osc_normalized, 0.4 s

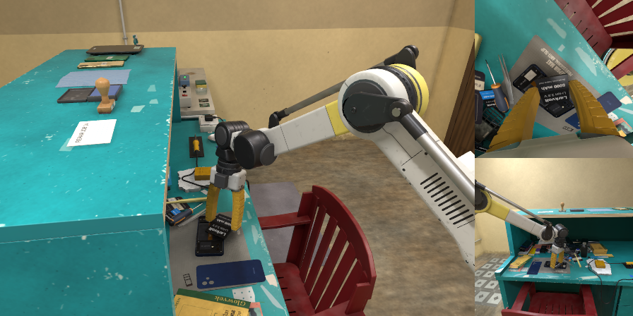R 395 -584 33, 13 13 -98, -81 59 -3, 62. Camera 467 192 638, -13 -88 -46, -99 14 0

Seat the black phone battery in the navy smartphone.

[0.168, -0.036, -0.016, 0.040, 0.033, 0.648, -0.06]
